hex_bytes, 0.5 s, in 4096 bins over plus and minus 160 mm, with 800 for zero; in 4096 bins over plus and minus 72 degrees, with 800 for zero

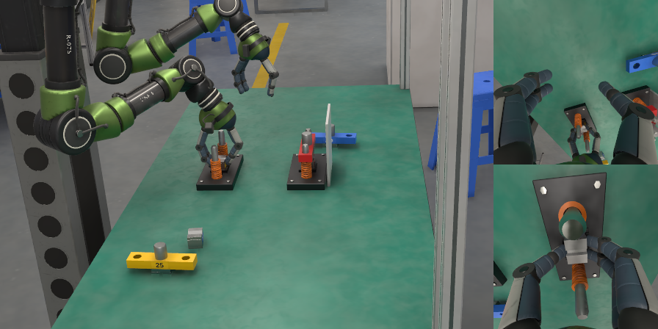R -121 751 1743, -3 100 1, -99 -3 14, 24, tips 0 -20 144, 12 21 147, -12 21 146. L -20 652 1983, 0 100 0, 83 0 -57, 70, tips 0 44 145, 12 -43 147, -12 -43 147. Base. Camera 794, -3 40 91, 100 7 0

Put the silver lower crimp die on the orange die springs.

7FF7FE818800800800BA880069987C80094786B800938867800800800800800800727800800800800800800800800800800800800
